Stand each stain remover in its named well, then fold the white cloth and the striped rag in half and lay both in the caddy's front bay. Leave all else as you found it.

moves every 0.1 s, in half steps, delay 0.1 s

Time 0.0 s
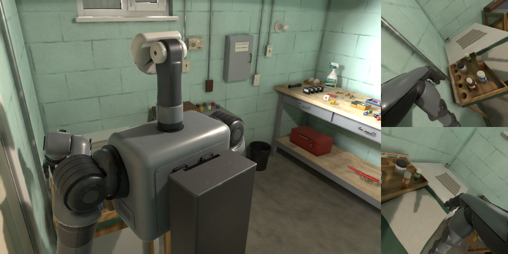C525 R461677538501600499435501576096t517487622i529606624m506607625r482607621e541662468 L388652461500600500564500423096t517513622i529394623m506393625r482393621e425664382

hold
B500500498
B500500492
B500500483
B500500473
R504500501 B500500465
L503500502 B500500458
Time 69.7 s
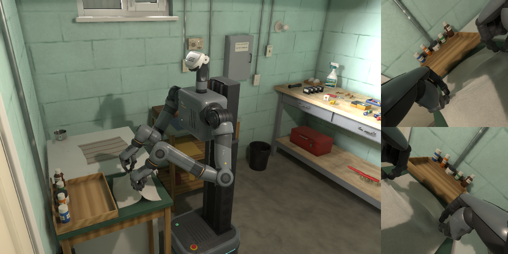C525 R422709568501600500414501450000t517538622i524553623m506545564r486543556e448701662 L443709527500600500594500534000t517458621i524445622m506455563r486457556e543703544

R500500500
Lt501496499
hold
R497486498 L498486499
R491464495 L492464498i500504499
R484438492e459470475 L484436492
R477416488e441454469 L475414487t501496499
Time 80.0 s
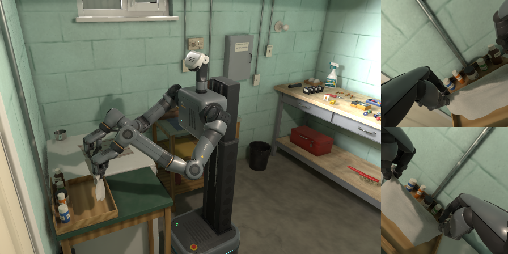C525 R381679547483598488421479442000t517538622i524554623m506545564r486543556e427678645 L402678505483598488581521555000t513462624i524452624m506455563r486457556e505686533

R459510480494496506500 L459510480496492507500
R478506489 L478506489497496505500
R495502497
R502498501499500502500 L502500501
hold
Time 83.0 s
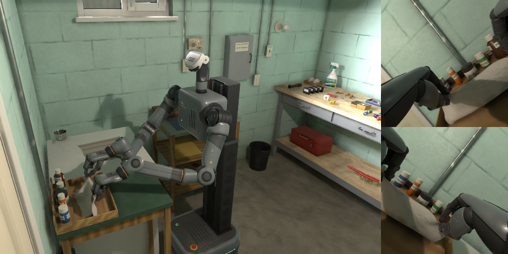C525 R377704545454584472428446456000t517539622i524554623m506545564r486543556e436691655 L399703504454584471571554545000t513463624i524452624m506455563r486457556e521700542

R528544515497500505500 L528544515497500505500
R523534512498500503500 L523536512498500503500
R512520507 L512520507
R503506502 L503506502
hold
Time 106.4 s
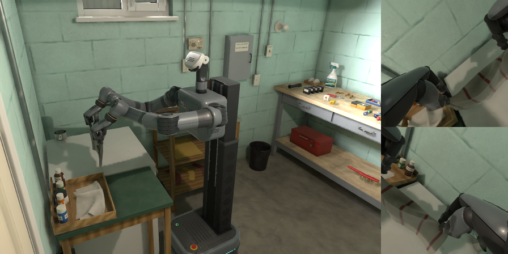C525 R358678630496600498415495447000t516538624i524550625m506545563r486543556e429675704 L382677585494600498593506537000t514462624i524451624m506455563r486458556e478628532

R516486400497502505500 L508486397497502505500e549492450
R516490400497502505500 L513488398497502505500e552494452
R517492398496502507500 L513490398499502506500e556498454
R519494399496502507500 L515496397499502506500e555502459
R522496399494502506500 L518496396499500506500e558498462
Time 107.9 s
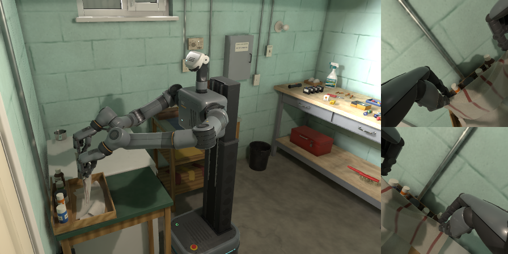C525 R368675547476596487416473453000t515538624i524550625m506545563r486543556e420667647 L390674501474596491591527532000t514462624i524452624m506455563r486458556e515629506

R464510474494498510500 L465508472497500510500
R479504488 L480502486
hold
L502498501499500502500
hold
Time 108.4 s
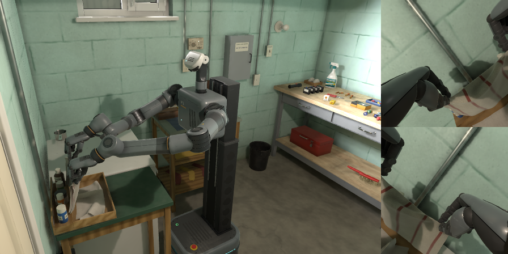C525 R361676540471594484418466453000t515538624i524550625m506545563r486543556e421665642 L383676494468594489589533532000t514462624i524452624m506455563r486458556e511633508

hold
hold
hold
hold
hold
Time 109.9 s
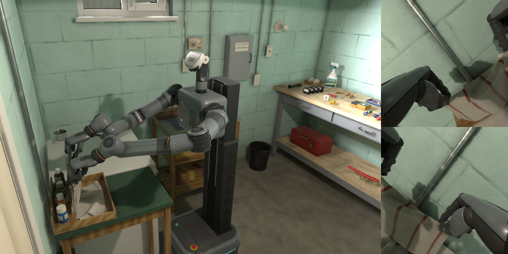C525 R361676540470594483418466453000t515538624i524550625m506545563r486543556e421666642 L383676494468594489589534532000t514462624i524452624m506455563r486458556e511633508

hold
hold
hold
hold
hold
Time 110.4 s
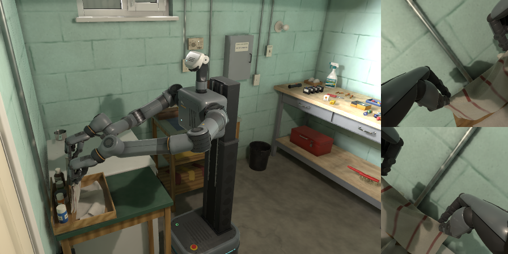C525 R361676540470594483418466453000t515538624i524550625m506545563r486543556e421666642 L383676494468594489589534532000t514462624i524452624m506455563r486458556e511633508

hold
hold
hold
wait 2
R509510501500504500500 L504498498
R517518499500506500500 L506498494
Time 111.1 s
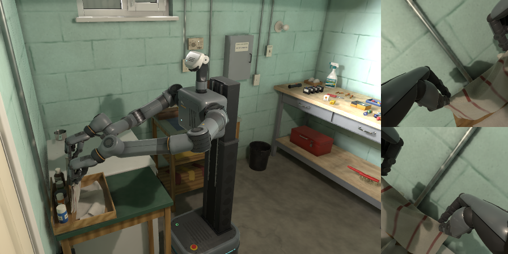C525 R361676540470594483418466453000t515538624i524550625m506545563r486543556e421666642 L383676494468594489589534532000t514462624i524452624m506455563r486458556e511633508

R513522494499506502500 L502500489
R502520489 L496500488499500502500
R486514485498502503500 L487502487498500503500
R471508482 L482504487498500503500
R466504482498500503500 L482504487498500503500
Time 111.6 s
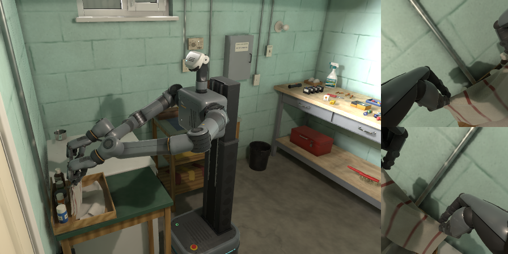C525 R362681538468593484417464457000t515538624i524550625m506545563r486543556e423668640 L382676491467594488588535532000t514462624i524452624m506455563r486458556e510634508

R473502483 L484502488
R485500491 L491500492499500502500
hold
L501500503
hold
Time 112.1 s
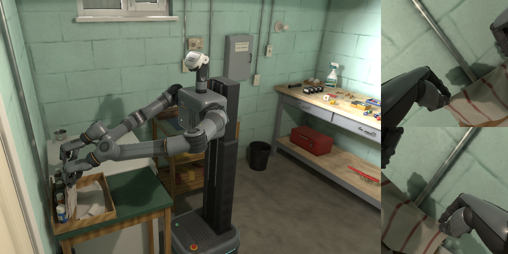C525 R356682535467593483417463457000t515538624i524550625m506545563r486543556e424664636 L379676488465593487588537531000t514462624i524452624m506455563r486458556e507635509

hold
R502506501499500502500 L503510502502500501500
R505518503 L509524505501500503500
R509528505498500503500 L513536506
R511532504498500503500e500516516 L516540505500500504500
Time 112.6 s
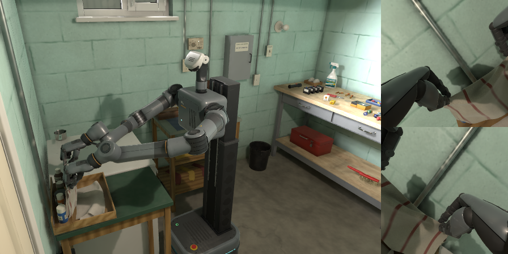C525 R356684535466593482418462458000t515538624i524550625m506545563r486543556e424666637 L380679489464593487587538531000t514462624i524452624m506455563r486458556e508637509

R515532507497500505500 L516542508499500506500
R517532510497500505500 L520544510499500506500
R528530512496500507500 L528542512498500508500
R542532519495500509500 L539542517496500511500
R553534525496500511500 L547542519496500511500
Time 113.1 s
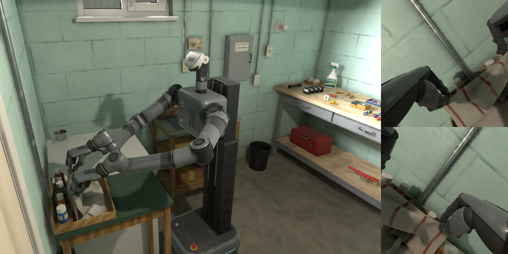C525 R361692537462590480420457459000t515538624i524550625m506545563r486543556e425673643 L385690492459590486585543531000t514462624i524452624m506455563r486458556e515647507

R556534527494500513500 L549540523496502511500e558550500
R556538527494500510500 L549542523496502511500e556548504
R552540527495500509500 L549546523496500511500
R546542521496500507500 L543546521497500510500
R541542518496500507500 L538546518498500508500
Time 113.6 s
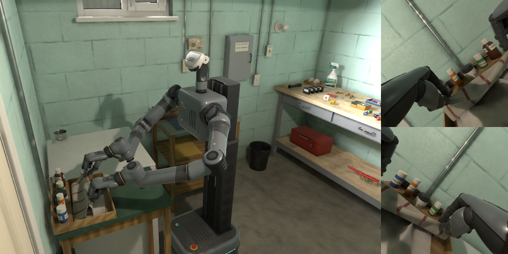C525 R376702544453585475425447461000t515538624i524550625m506545563r486543556e429685654 L398701497450585483580553528000t514462624i524452624m506455563r486458556e530662508

R535540516497500505500e513518522 L531542514
R527534514498500503500 L525538513500500504500
R516522508 L516524508
hold
R500502500
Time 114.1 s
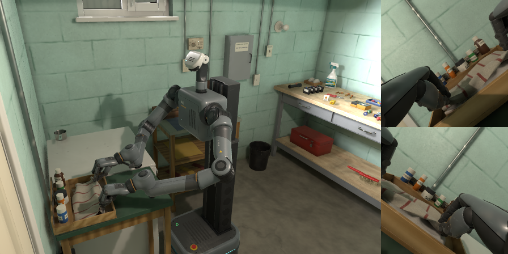C525 R384712548449582473427442462000t515538624i524550625m506545563r486543556e433690660 L406712501446582481577557528000t514462624i524452624m506455563r486458556e539673513

hold
hold
hold
R500498500t503512496 L500498500
R497496498t503506498i500495498m500499503r500499503 L497496498t504493498i500504498m500501503r500501503
R497496498t502497499i501506500m500500506r500498507 L496496500t503502499i501492501m500500506r500501505
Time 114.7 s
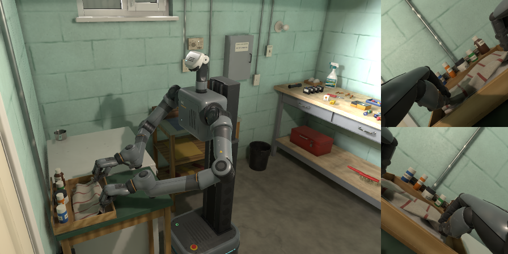C525 R384712548449582473427443462000t515538624i524550625m506545563r486543556e433690660 L406711501446582481577557528000t514462624i524452624m506455563r486457556e539673513

R498494499t502492500i502515501m500499509r500499507 L497494501t503508500i501485501m500501510r500503507
R507486504t502491500i501514500m500500506r500499506 L507486504t503510500i501485500m500501508r500502507
R518476509502500501500m500500505r500499505 L518476509498500499500m500500505r500501505
R528466512504500498500t500497500i500503500m500500503 L526466511499502495500t500503500i500497500m500500502
R529458513504500493500t500498500i500502500 L529456513501502491500t500503500i500498500
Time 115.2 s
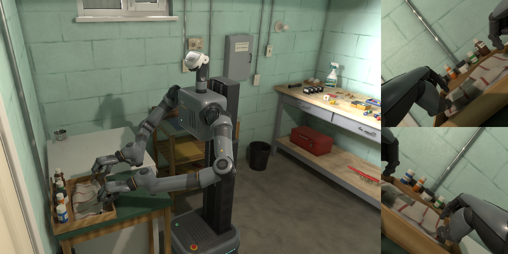C525 R386708548449582474427443462008t517529623i525564625m506544573r487540566e433690660 L408708502446582481578557527008t517470623i525436624m506456574r487460566e540671512

R529450513508502486500t500493500i501507500 L528446515507500485500t500507500i501494500
R533444515512502479500t500488500i501512500e490490489 L532440517508500479500t500513500i501488500
R541438520511500478500t500488500i501511500e490488489 L540438522507500476500i501489500
R549440527509500482500 L552440529508500479500
R556442531509500485500 L558440532506500483500t500503500
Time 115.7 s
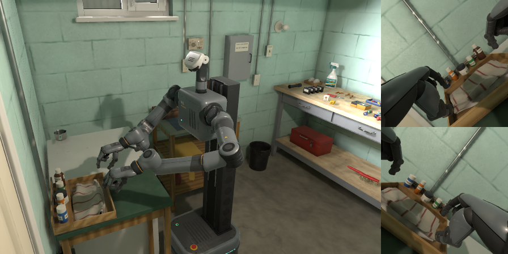C525 R396693553463591480419458458026t517518623i526576625m506544574r487540567e432688659 L418693507460591486586542529026t517482623i526425625m506456575r487460566e545649505

R555446533508500486500 L556444531505500484500
R544458524506500490500 L543456526504500489500
R528474515504500493500 L529472518502500492500
R512488507 L514488508
R502496501501500498500 L502496504501500498500
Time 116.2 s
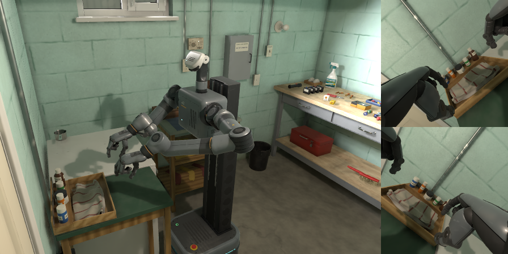C525 R408682560471595485416468456029t517515623i526577625m506544574r487540567e433688656 L430681514470595489590532531028t517484623i526423625m506456575r487460566e554632505

hold
L498500499
hold
hold
hold
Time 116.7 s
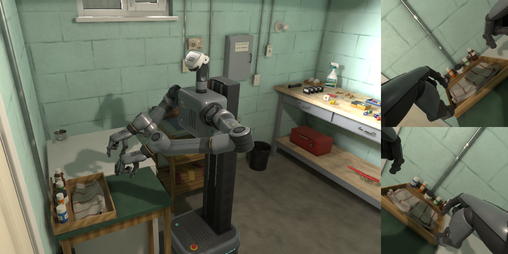C525 R408682560472595486416468456029t517515623i526577625m506544575r487540567e433688656 L430681514471595489590531531028t517484623i526423625m506456575r487460566e554631505

hold
hold
hold
hold
hold
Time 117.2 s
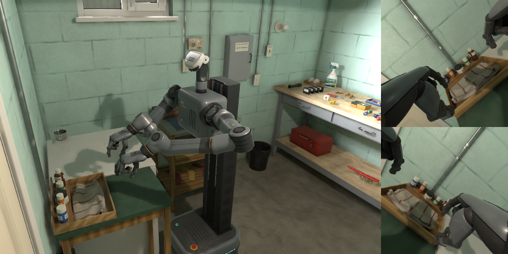C525 R408682560472595486416468456029t517515623i526577625m506544575r487540567e433688656 L430681514471595489590531531028t517484623i526423625m506456575r487460566e554631505

done
